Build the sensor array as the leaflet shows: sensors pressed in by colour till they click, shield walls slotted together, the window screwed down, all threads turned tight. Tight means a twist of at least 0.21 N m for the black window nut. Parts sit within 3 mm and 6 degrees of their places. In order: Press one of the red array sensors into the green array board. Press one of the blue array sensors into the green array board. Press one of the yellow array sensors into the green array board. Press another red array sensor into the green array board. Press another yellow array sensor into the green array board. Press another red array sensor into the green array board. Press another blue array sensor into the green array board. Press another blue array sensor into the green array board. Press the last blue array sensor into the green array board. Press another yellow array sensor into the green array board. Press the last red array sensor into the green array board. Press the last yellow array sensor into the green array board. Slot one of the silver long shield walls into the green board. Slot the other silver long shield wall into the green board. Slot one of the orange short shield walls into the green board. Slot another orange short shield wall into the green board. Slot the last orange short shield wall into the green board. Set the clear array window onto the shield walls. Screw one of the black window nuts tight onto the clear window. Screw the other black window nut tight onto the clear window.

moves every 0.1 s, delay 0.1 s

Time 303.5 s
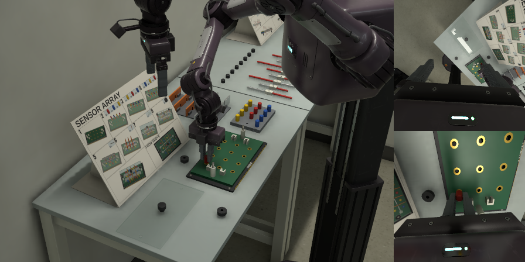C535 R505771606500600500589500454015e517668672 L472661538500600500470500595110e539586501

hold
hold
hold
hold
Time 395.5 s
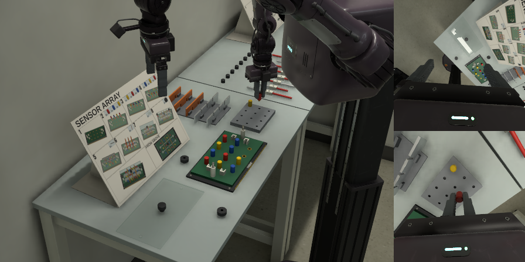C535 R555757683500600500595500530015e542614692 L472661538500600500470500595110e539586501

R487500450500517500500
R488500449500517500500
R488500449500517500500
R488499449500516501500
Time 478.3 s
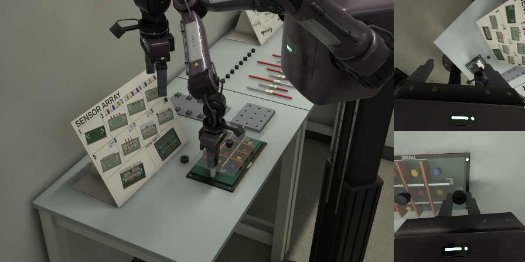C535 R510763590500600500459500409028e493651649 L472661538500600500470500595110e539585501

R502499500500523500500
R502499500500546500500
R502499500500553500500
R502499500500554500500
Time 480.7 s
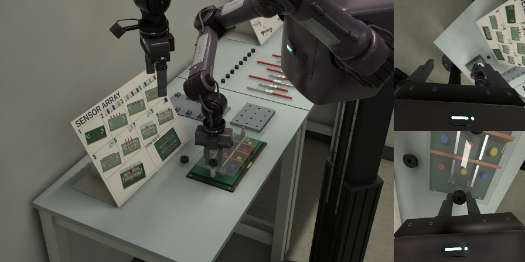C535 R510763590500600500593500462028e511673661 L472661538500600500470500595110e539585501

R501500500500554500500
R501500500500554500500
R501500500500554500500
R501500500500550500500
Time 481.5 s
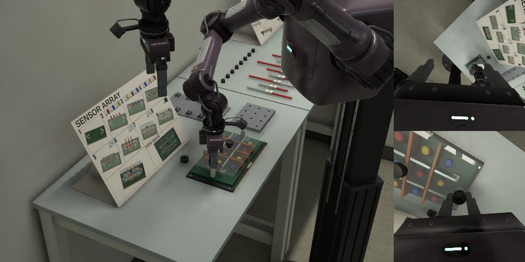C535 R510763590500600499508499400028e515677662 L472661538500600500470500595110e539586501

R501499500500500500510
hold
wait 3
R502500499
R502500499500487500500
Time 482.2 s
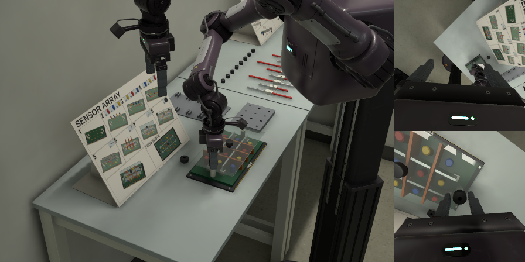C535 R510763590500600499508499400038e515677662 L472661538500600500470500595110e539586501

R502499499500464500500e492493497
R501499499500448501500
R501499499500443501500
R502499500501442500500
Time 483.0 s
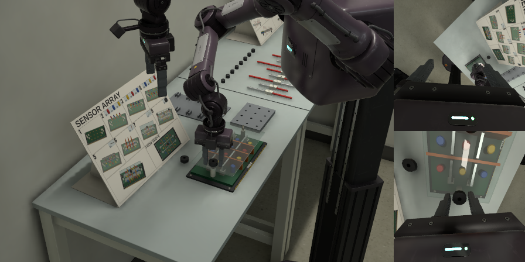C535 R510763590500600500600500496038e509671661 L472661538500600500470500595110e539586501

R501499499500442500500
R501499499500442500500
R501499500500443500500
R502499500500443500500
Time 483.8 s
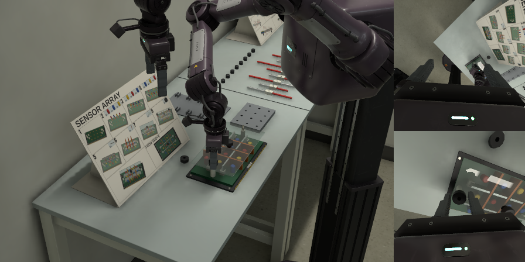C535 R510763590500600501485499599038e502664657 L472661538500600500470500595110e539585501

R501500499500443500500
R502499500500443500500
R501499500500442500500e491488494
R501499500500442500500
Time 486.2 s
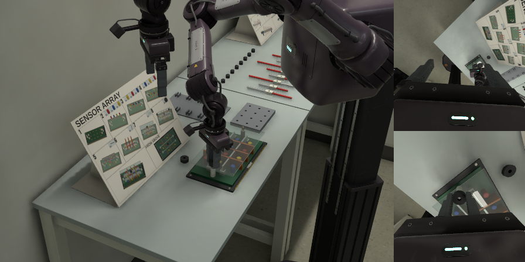C535 R510763590500600500470500595027e502664657 L472661538500600500470500595110e539585501

R502500499500558500500
R502500499500558500500
R502500499500557500500e505506502
R502500499500557500500
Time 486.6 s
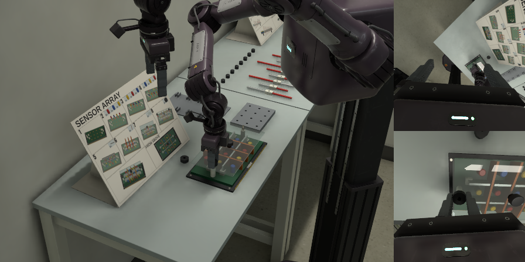C535 R510763590500600500554500584027e505667659 L472661538500600500470500595110e539585501

R502500499500558500500
R502500499500558500500
R502500499500557500500
R502500499500558500500e505506503
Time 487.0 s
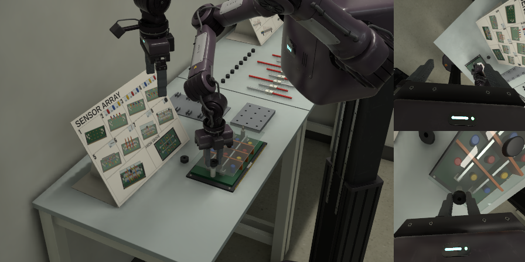C535 R510763590500600500599500512027e509671660 L472661538500600500470500595110e539585501

R502500499500558500500
R502500499500557500500
R502500499500557500500
R502500499500558500500
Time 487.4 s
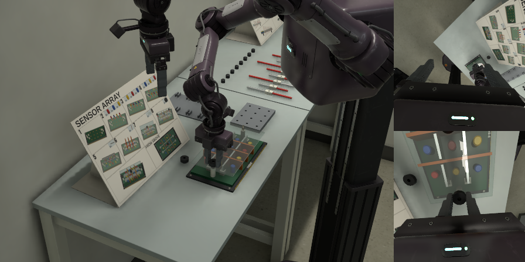C535 R510763590501600500573500432027e512674661 L472661538500600500470500595110e539585501

R502500499500558500500
R502500499500554500500e505505501
R502500499500533500500
R502500499500511500500
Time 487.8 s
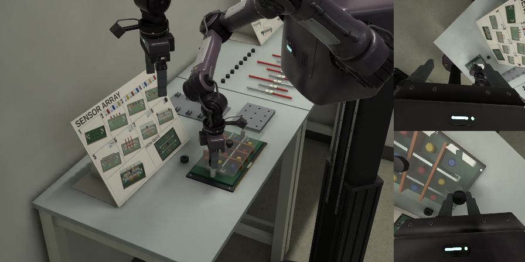C535 R510763590500600500509500400027e515676662 L472661538500600500470500595110e539585501

hold
hold
R502500499500500500510
hold
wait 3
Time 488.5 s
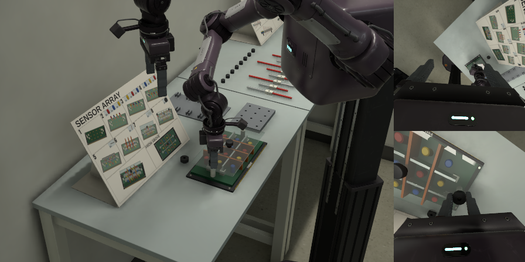C535 R510763590500600500507500400028e515677662 L472661538500600500470500595110e539585501

hold
R500499500500487501500
R500499500500464501500
R501499500500449500500
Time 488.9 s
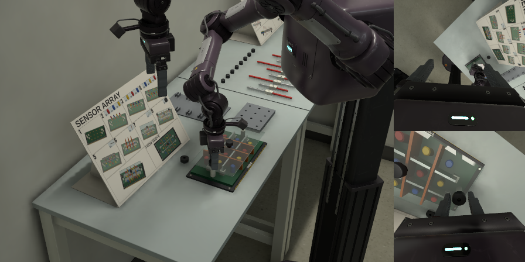C535 R511763590500600500523500403037e514676662 L472661538500600500470500595110e539585501

R501499499500445500500
R501499499500444500500
R502499500500444500500e490491496
R501499500500444500500
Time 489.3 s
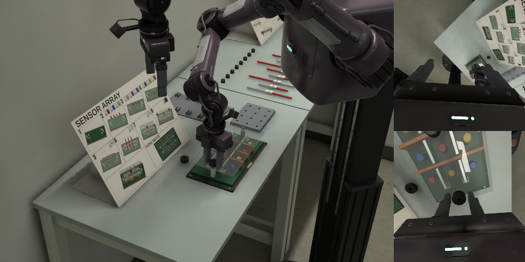C535 R511763590501600500588499452037e511673661 L472661538500600500470500595110e539585501

R501499500500444501500
R501500499500444500500
R501500499500444500500
R502499499500444500500
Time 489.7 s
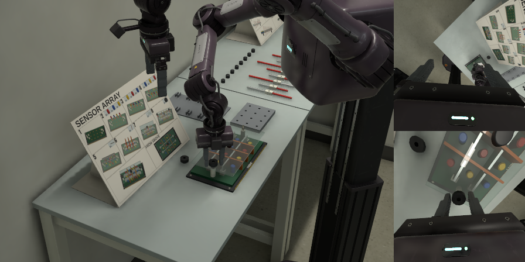C535 R511763590501600500594499535037e508670660 L472661538500600500470500595110e539585501

R501499500500444501500e490490495
R501499499500444500500
R501499499500443500500
R501499499500444500500
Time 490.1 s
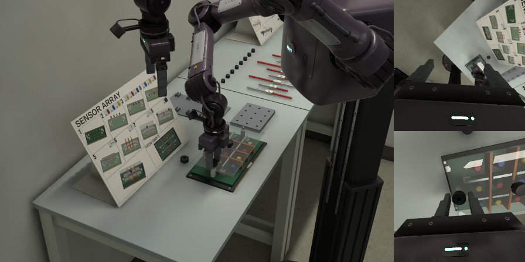C535 R511763590500600500535499594037e504666658 L472661538500600500470500595110e539586501

R502499500500444500500
R502499500500444500500
R501499499500444500500e492490495
R501499499500444500500
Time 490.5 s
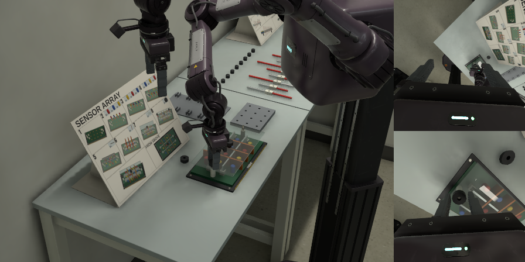C535 R511763590500600500452500588037e501662657 L472661538500600500470500595110e539585501

R501500500500444500500
R501500499500444500500
R501499499500444500500e492490494
R501499499499457500500
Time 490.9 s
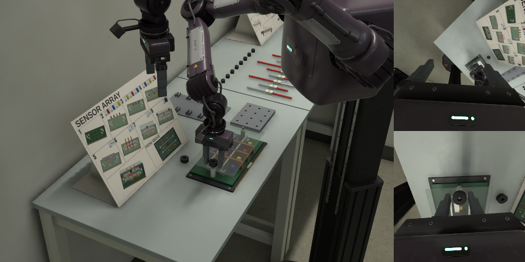C535 R510763590500600500402500521037e498659654 L472661538500600500470500595110e539585501

R501499500500479500500
hold
hold
R502499499500501500483
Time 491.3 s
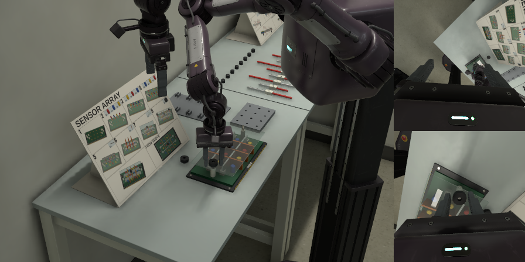C535 R511763590500600500400500491037e498657654 L472661538500600500470500595110e539585501

hold
hold
R501500500
hold
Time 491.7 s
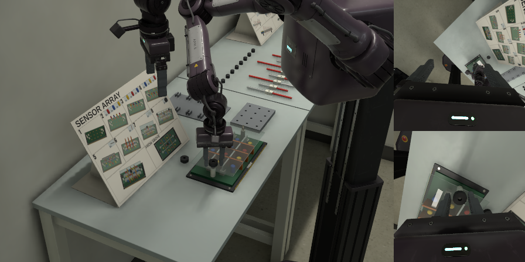C535 R511763590500600500400500492035e498658654 L472661538500600500470500595110e539585501

hold
R502499500500504500500
R502500500500524500500
R502500500500545500504
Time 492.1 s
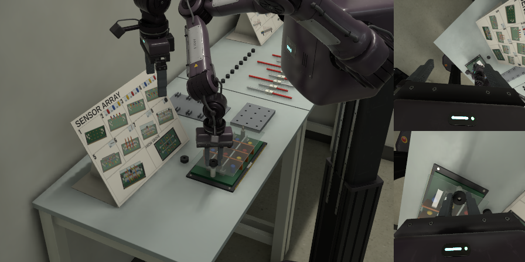C535 R510763590500600500400500499027e498658655 L472661538500600500470500595110e539585501

R502500500500554500500e505508502
R502500500500556500500
R502500500500556500500
R502500500500557500500
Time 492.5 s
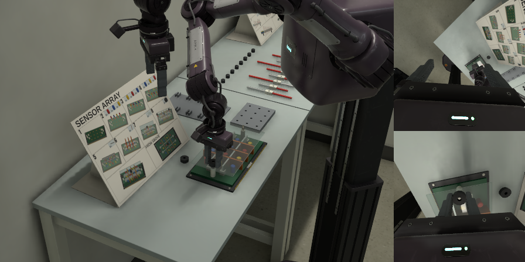C535 R510763590500600500431500572027e501662657 L472661538500600500470500595110e539585501

R502500500500557500500
R502500500500556500500
R502500500500556500500e505507502
R502500499500556500500
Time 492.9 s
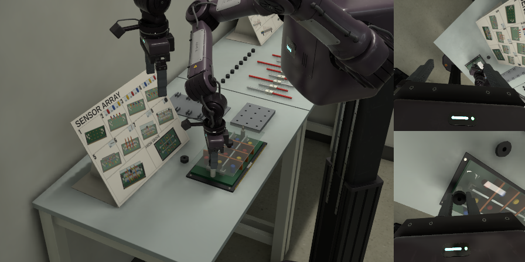C535 R510763590500600500510500600027e504666659 L472661538500600500470500595110e539585501

R502500499500556500500
R502500499500556500500
R502500499500556500500
R502500499500556500500
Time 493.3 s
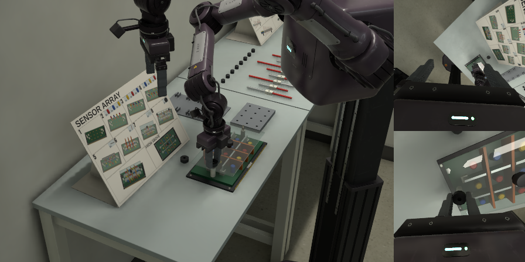C535 R510763590500600500581500558027e508670660 L472661538500600500470500595110e539585501

R502500499500556500500e505506501
R502500499500556500500
R502500499500556500500
R502500499500557500500
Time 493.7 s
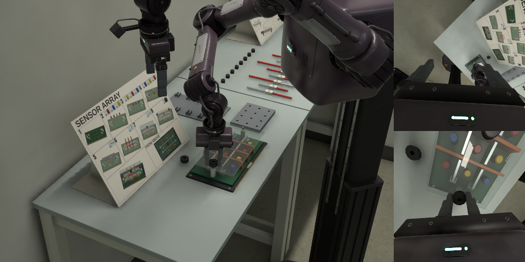C535 R510763590500600500597500477027e511673661 L472661538500600500470500595110e539585501

R502500499500556500500
R502500499500556500500e505505501
R502500499500556500500
R501500499500552500500
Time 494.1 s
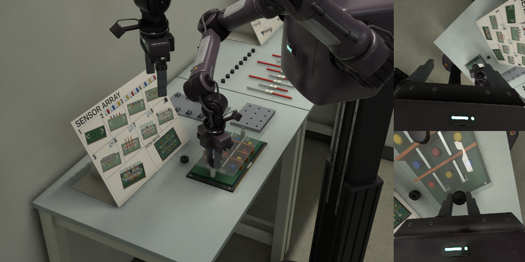C535 R511763590500600500546500411027e514676662 L472661538500600500470500595110e539585501

R501500499500532500500
R501500499500512500500
hold
hold
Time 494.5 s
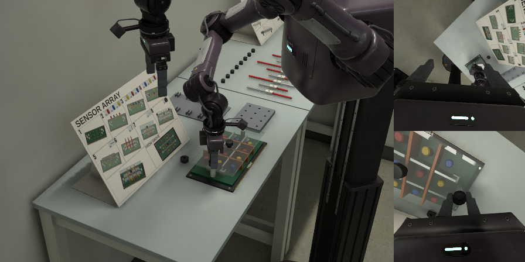C535 R511763590500600500507500400027e515677662 L472661538500600500470500595110e539585501

R501500499500499500510
hold
hold
hold
R502499500500496500500
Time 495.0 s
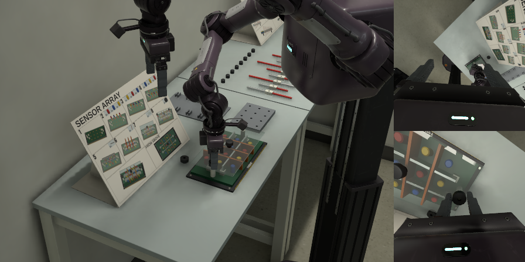C535 R510764590500600500508500400037e515677662 L472661538500600500470500595110e539585501

R502499500500476500500
R501499499500455500500
R501499499500446500500
R501499499500444500500e490491498
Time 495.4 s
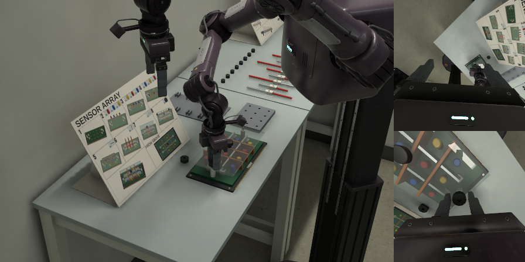C535 R511764590500600500552500414037e513675661 L472661538500600500470500595110e539585501

R500499500500444500500
R501499500500444500500
R502499500500444500500
R501499500500444500500
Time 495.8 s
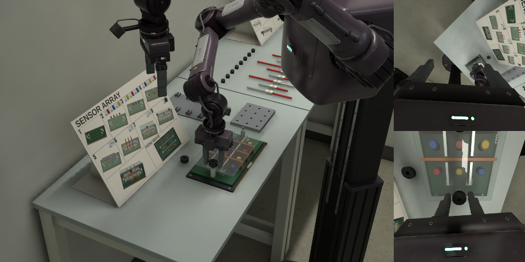C535 R511763590501600500599499483037e510672661 L472661538500600500470500595110e539585501

R501499499500444500500e490491497
R501500499500444500500
R501499499500444500500
R501499499500444500500
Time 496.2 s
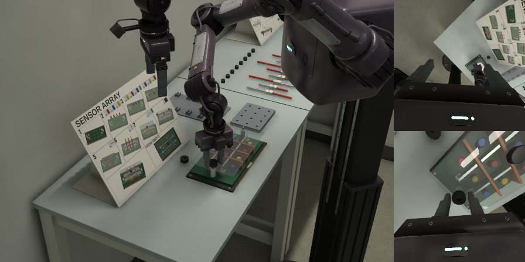C535 R511764590500600501577499563037e506668659 L472661538500600500470500595110e539585501

R502499499499444500500
R502499500499444500500e492490496
R501499500500444500500
R501499499500444500500
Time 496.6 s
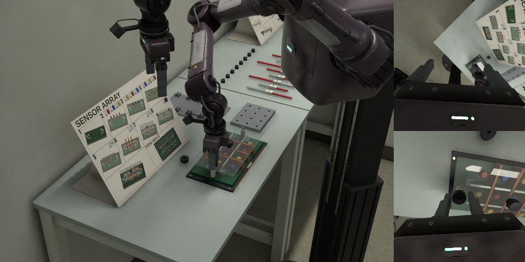C535 R511763590500600500503500600037e503665658 L472661538500600500470500595110e539586501

R501500499500444500500
R501500499500444501500
R501499500500444500500
R501499500500444500500e491488494
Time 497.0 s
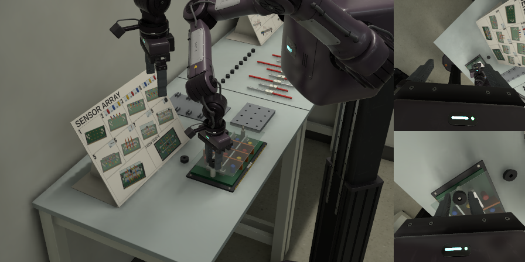C535 R511764590500600500426500568037e500661656 L472661538500600500470500595110e539585501

R501499500500444500500
R501499499500448500500
R502499499500468500500
R502499499500489500500
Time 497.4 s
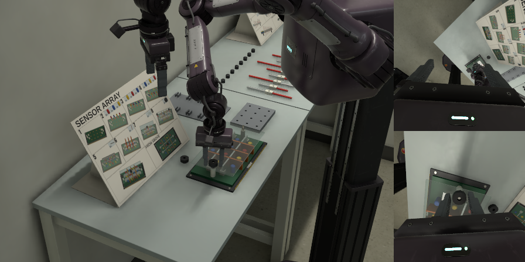C535 R511764590500600500400500496037e497658654 L472661538500600500470500595110e539586501

hold
hold
R501500500500500500483
hold
hold
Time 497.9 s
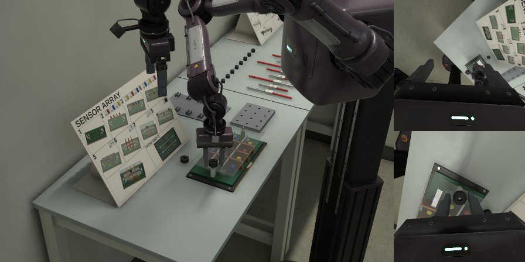C535 R511764590500600500400500491037e497657654 L472661538500600500470500595110e539586501

R501499499
hold
hold
R502499499500504500500
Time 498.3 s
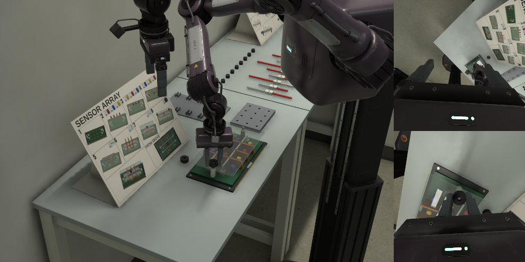C535 R510764590500600500400500492027e497657654 L472661538500600500470500595110e539586501

R502499499500523500504
R502499499500542500500
R502499499500551500500
R502499499500553500500
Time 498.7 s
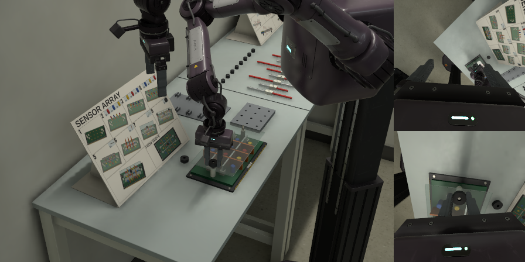C535 R510764590500600500410500543027e500661655 L472661538500600500470500595110e539585501

R502499499500553500500e505506504
R502499499500552500500
R502499499500552500500
R502499499500553500500
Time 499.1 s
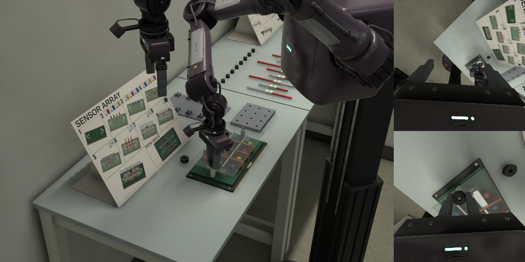C535 R510764590500600500469500595027e502664657 L472661538500600500470500595110e539585501

R502499499500553500500
R502499499500553500500
R502499499500552500500e504506502
R502499499500552500500
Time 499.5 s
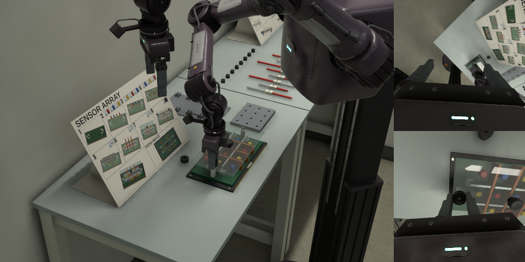C535 R510764590500600500547500588027e505667659 L472661538500600500470500595110e539585501

R502499499500553500500
R502499499500553500500
R502499499500553500500
R502499499500551500500
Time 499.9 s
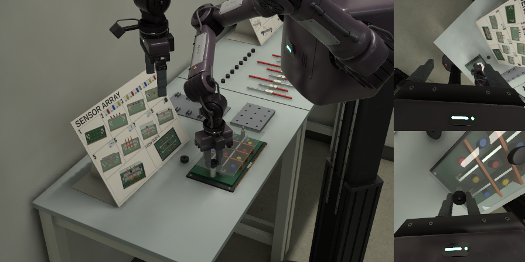C535 R510764590500600500596500527027e509671660 L472661538500600500470500595110e539585501

R502499499500541500500e503503501
R502499499500531500500
R502499499500527500500
R502499499500526500500
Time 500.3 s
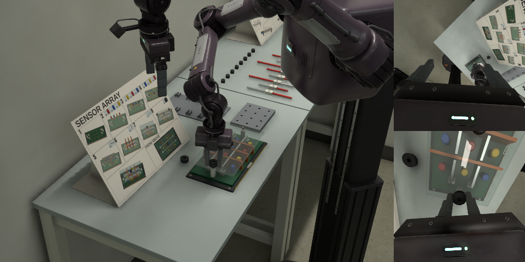C535 R510764590500600500597500474027e510672661 L472661538500600500470500595110e539585501

R502499499500526500500
R502499499500527500500
R502499499500527500500
R502499499500525500500
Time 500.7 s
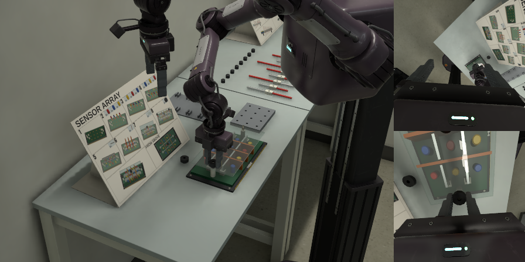C535 R510764590500600500579500439027e512674661 L472661538500600500470500595110e539585501

R502499500500516500500
hold
hold
R502499499500501500515
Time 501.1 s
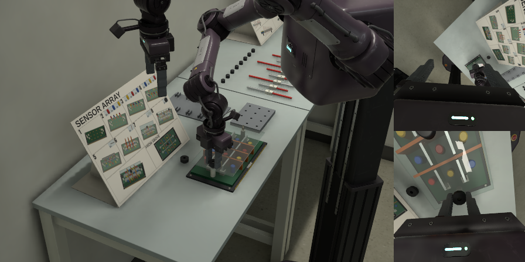C535 R510764590500600500571500429027e513675662 L472661538500600500470500595110e539585501

hold
hold
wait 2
R501499500
R500498501
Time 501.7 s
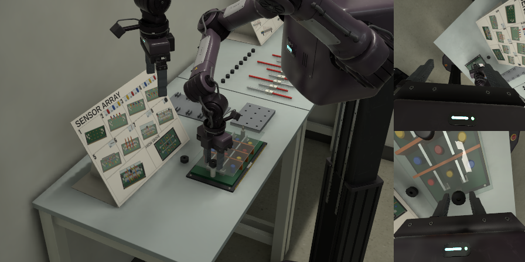C535 R511764590500600500570500429042e513675662 L472661538500600500470500595110e539585501

R499488502500496500500
R497479503500488500500e488484501
R494481507500473500500e486478503
R490489511500459500500e492480507
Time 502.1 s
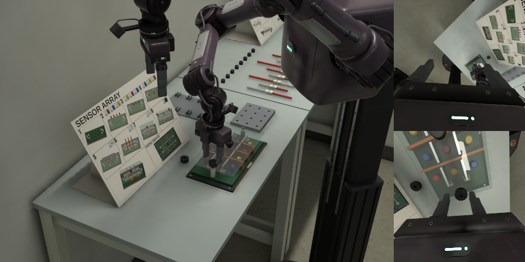C535 R509757592500600500584500445042e509669663 L472661538500600500470500595110e539586501

R488495514500452500500
R487498514500451500500
R487499514500450500500
R487499514500450500500
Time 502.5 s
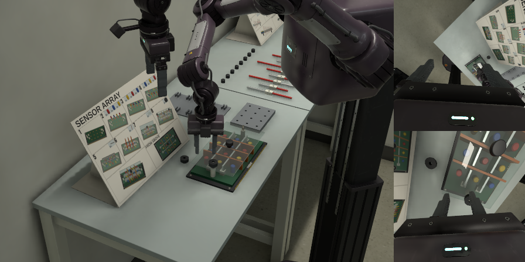C535 R503756598501600500599499516042e509663668 L472661538500600500470500595110e539585501

R487499514500451501500
R487499514500451501500
R487499514500451501500e499488505
R488499514500450500500
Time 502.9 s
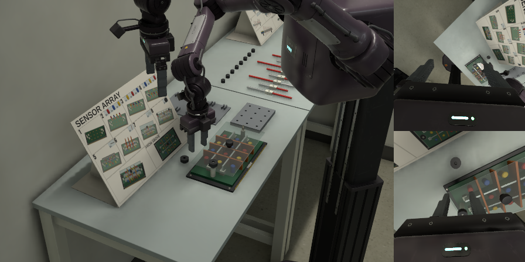C535 R496756604500600500561500579042e510658671 L472661538500600500470500595110e539586501

R487499514500450500500
R487500514500451500500
R487502514500451500500
R488507514500452501500
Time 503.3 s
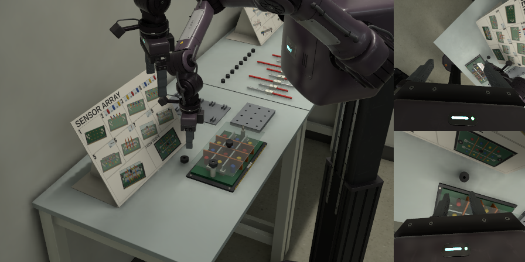C535 R490757611501600500490500600042e510654674 L472661538500600500470500595110e539586501

R492522510500463501500
R494535506500476500500
R498533502500488500500
R500523500
